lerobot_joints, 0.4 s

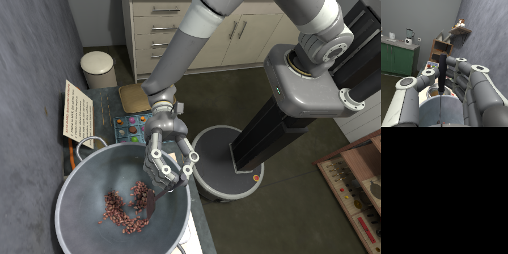R joints -7 52 5 104 -53 -105 133, 553 377 467, -8 100 4, 97 7 23, 9, tips 0 -22 175, 30 11 178, 0 11 178, -30 10 177. Torso joints 955. Base. Camera 615 505 950, -21 -47 -86, -98 11 18
{"j1.pos": -7.0, "j2.pos": 52.2, "j3.pos": 5.0, "j4.pos": 104.0, "j5.pos": -52.8, "j6.pos": -104.6, "j7.pos": 132.9, "grip.pos": 6, "thumb_x.pos": 0.0, "thumb_y.pos": -22.0, "thumb_z.pos": 175.3, "index_x.pos": 30.3, "index_y.pos": 11.0, "index_z.pos": 177.8, "middle_x.pos": 0.0, "middle_y.pos": 10.7, "middle_z.pos": 177.6, "ring_x.pos": -30.3, "ring_y.pos": 10.3, "ring_z.pos": 177.2, "t1.pos": 955.0, "forward.pos": 0.0, "left.pos": 0.0, "turn_left.pos": 0.0}

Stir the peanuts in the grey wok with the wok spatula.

{"j1.pos": -1.4, "j2.pos": 59.4, "j3.pos": 13.6, "j4.pos": 103.0, "j5.pos": -48.4, "j6.pos": -113.7, "j7.pos": 134.0, "grip.pos": 0, "thumb_x.pos": 0.0, "thumb_y.pos": 5.8, "thumb_z.pos": 162.7, "index_x.pos": 30.3, "index_y.pos": -4.3, "index_z.pos": 170.9, "middle_x.pos": 0.0, "middle_y.pos": -6.9, "middle_z.pos": 169.0, "ring_x.pos": -30.3, "ring_y.pos": -3.5, "ring_z.pos": 171.3, "t1.pos": 956.1, "forward.pos": 0.0, "left.pos": 0.0, "turn_left.pos": 0.0}
